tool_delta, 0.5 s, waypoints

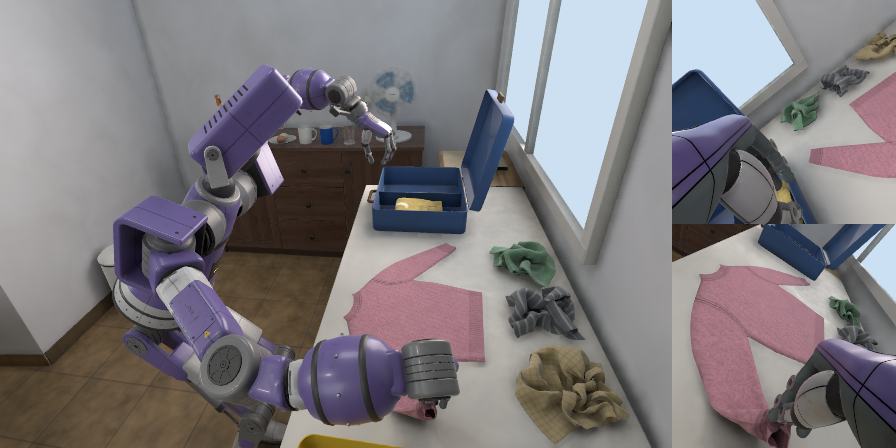R 118 626 451, -1 100 -1, 40 2 92, 0, tips 14 49 124, 22 46 124, 3 53 128, -13 46 122. L 94 407 1094, 0 100 0, -96 0 29, 21, tips 15 -28 124, 21 -64 126, 4 -65 126, -13 -65 122. Base. Camera 690, -4 49 87, 100 7 0

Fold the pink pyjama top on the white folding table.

R501535460502500498500t507533481i496480490m502483491r500500500 L500500500500500500500t500499500i500499500m500500500r500499500
